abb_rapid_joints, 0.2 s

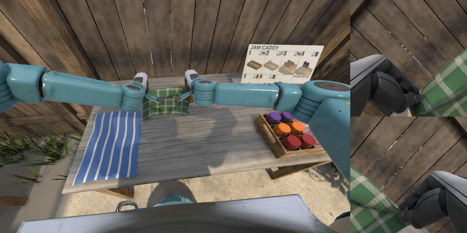R joints 79 32 -93 104 7 -70 89, 604 -106 999, 47 1 -88, 88 1 47, 0, tips 14 35 124, 21 48 125, 4 48 125. L joints 99 24 -119 103 15 -71 112, 600 92 1000, 47 1 -88, -88 -2 -47, 0, tips 16 -35 124, 21 -46 124, 3 -44 124. Torso joints 346. Base. Camera 129 -6 1394, 60 -5 -80, -8 -100 0
T_ROB_R: MoveAbsJ [78.8,32.3,-92.6,103.7,7.3,-70.5,89.4], vmax, fine, tool0;
T_ROB_R: g_MoveTo 0.0;
T_ROB_R: Set_thumb [14.1,35.2,124.4];
T_ROB_R: Set_index [21.3,48.0,124.9];
T_ROB_R: Set_middle [4.0,47.9,125.2];
T_ROB_L: MoveAbsJ [99.3,24.1,-118.8,103.4,15.5,-70.9,112.1], vmax, fine, tool0;
T_ROB_L: g_MoveTo 0.0;
T_ROB_L: Set_thumb [16.0,-35.5,123.7];
T_ROB_L: Set_index [21.0,-46.3,124.3];
T_ROB_L: Set_middle [3.4,-44.2,124.2];
Set_torso [346.5];
Set_base [0.0,0.0,0.0];

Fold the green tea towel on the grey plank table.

T_ROB_R: MoveAbsJ [79.6,31.8,-93.8,102.0,5.3,-69.1,91.2], vmax, fine, tool0;
T_ROB_R: Set_thumb [19.1,69.3,107.6];
T_ROB_R: Set_index [18.0,26.7,113.2];
T_ROB_R: Set_middle [5.2,37.5,119.1];
T_ROB_L: MoveAbsJ [98.8,23.9,-118.6,101.5,14.0,-69.9,112.4], vmax, fine, tool0;
T_ROB_L: Set_thumb [19.2,-66.5,109.1];
T_ROB_L: Set_index [18.2,-26.0,113.2];
T_ROB_L: Set_middle [5.5,-36.0,119.1];
Set_base [0.0,-0.2,0.0];
